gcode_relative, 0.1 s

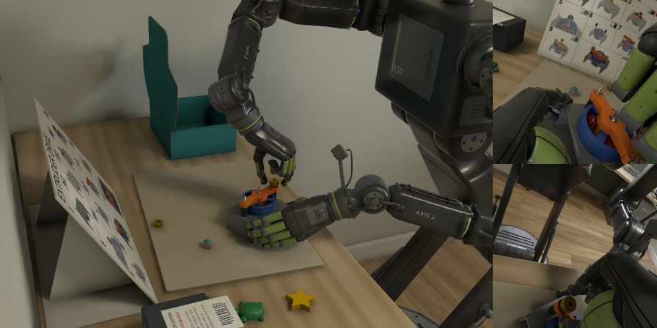R 398 0 910, 0 1 -100, -91 41 0, 16, tips 15 25 124, 15 68 125, 6 44 74, -10 41 66, -21 40 59. L 423 49 849, 41 -74 -54, -88 -48 -1, 96, tips 15 16 121, 22 -111 121, 5 -110 125, -12 -104 122, -28 -104 103. Base. Camera 826 994 1529, -30 -83 -48, -95 32 5

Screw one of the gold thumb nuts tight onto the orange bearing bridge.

T1 G91 G1 X0.0 Y0.0 Z0.0 A0.0 B0.0 C0.0 S15.1
T1 M100 (index) 0.3 -1.9 -0.1
